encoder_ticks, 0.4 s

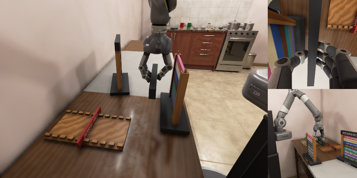R joints 5 25 -47 124 17 48 -66, 365 -314 208, 2 -1 -100, 95 -32 2, 19, tips 0 -23 175, 30 20 178, 0 20 178, -30 20 178. Torso joints 848. Base. Camera 538 224 463, -13 -85 -51, -99 15 0
2103,2334,1509,3454,2236,2598,1298,19,0,-23,175,30,20,178,0,20,178,-30,20,178,848,0,0,2048

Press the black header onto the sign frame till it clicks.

2009,2208,1420,3394,2024,2765,1384,5,0,7,161,30,4,172,0,2,171,-30,4,172,848,0,0,2048
